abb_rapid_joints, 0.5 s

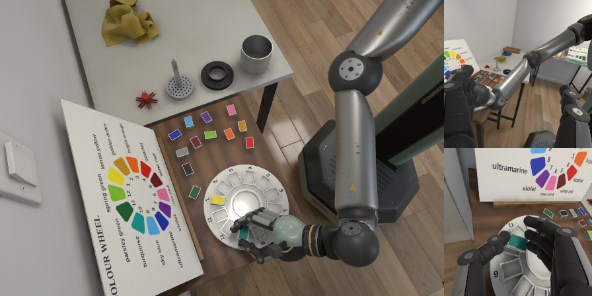R joints 52 6 -81 54 62 -94 114, 711 -193 70, 47 -67 -57, -57 -73 39, 21, tips 0 -21 145, 23 18 146, 0 18 146, -23 19 147. L joints 60 53 -60 93 -48 59 142, 516 89 326, -24 -97 -7, -97 23 10, 126, tips 0 76 145, 23 -74 147, 0 -74 147, -23 -74 147. Torso joints 760. Camera 788 -184 748, -27 -26 -93, -69 72 0
T_ROB_R: MoveAbsJ [52.0,5.7,-80.9,53.8,62.1,-94.0,113.6], vmax, fine, tool0;
T_ROB_R: g_MoveTo 20.9;
T_ROB_R: Set_thumb [0.0,-21.0,144.6];
T_ROB_R: Set_index [23.0,17.6,146.2];
T_ROB_R: Set_middle [0.0,17.6,146.2];
T_ROB_R: Set_ring [-23.0,19.4,146.8];
T_ROB_L: MoveAbsJ [60.4,52.5,-60.2,92.7,-47.6,59.0,141.6], vmax, fine, tool0;
T_ROB_L: g_MoveTo 126.1;
T_ROB_L: Set_thumb [0.0,75.8,144.8];
T_ROB_L: Set_index [23.0,-74.1,146.5];
T_ROB_L: Set_middle [0.0,-74.1,146.5];
T_ROB_L: Set_ring [-23.0,-74.1,146.5];
Set_torso [760.4];

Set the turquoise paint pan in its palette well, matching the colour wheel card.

T_ROB_R: MoveAbsJ [51.5,4.9,-79.8,52.8,61.5,-92.8,113.9], vmax, fine, tool0;
T_ROB_R: g_MoveTo 18.2;
T_ROB_R: Set_thumb [0.0,-19.1,143.8];
T_ROB_R: Set_index [23.0,17.1,146.6];
T_ROB_R: Set_middle [0.0,17.1,146.6];
T_ROB_R: Set_ring [-23.0,15.8,145.8];
T_ROB_L: MoveAbsJ [60.4,52.5,-60.2,92.6,-47.6,59.0,141.5], vmax, fine, tool0;
